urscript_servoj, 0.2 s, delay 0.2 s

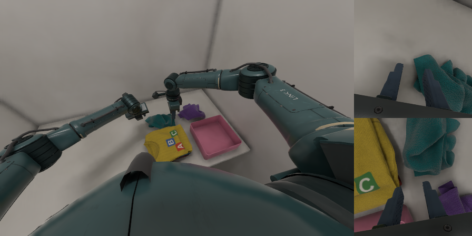R joints 82 20 -104 69 90 -70 -39, 542 -103 902, 0 3 -100, 100 -2 0, 32. L joints 61 18 -79 72 41 -66 -110, 601 78 876, 46 -2 -89, 16 -98 10, 33. Torso joints 478. Base. Head -14 50. Camera 104 -19 1401, 62 -16 -77, -24 -97 0
servoj([1.4235, 0.3458, -1.8088, 1.2000, 1.5642, -1.2280, -0.6795]) # right
rq_move(180) # right
servoj([1.0590, 0.3223, -1.3845, 1.2648, 0.7073, -1.1556, -1.9210]) # left
rq_move(179) # left
set_torso([0.478])
set_base([0.000, 0.000, 0.0000])
set_head([-0.2454, 0.8727])

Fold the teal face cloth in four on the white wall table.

servoj([1.4053, 0.2977, -1.8066, 1.0827, 1.5635, -1.2405, -0.8617]) # right
servoj([1.0598, 0.2725, -1.4078, 1.1619, 0.6951, -1.0748, -2.0107]) # left
